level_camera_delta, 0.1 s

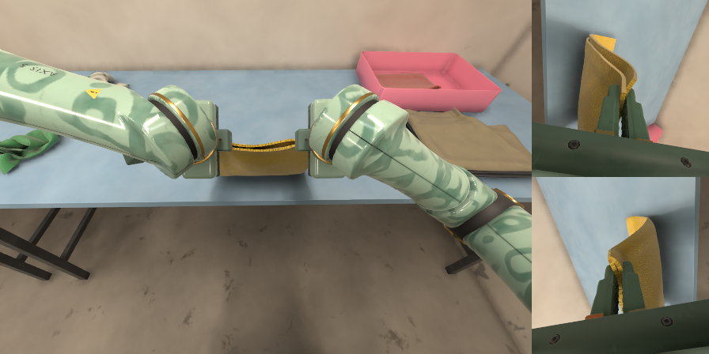R 91 287 327, 0 69 72, 2 72 -69, 7. L -100 290 327, -2 70 71, 0 -71 70, 5. Base. Head 0 50. Camera 486, 0 77 64, 100 0 0

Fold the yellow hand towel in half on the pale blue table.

R501470495494501500499 L501468495495500500495 B500500500
